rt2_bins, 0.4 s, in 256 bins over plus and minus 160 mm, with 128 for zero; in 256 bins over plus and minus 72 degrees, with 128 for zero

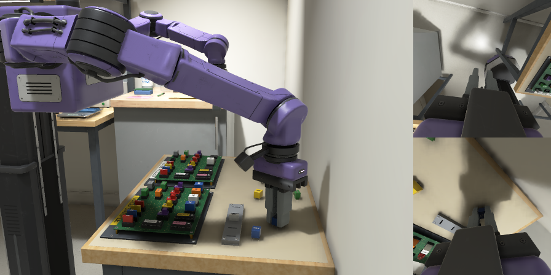R 599 -293 19, 0 0 -100, 78 -63 0, 14. L 402 365 128, 1 0 -100, 0 -100 0, 19. Base. Camera 560 -996 357, -14 96 -24, 99 14 -1

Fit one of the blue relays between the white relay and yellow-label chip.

0 128 129 144 128 128 127 255 128 128 128 128 128 128 205 128 128 128
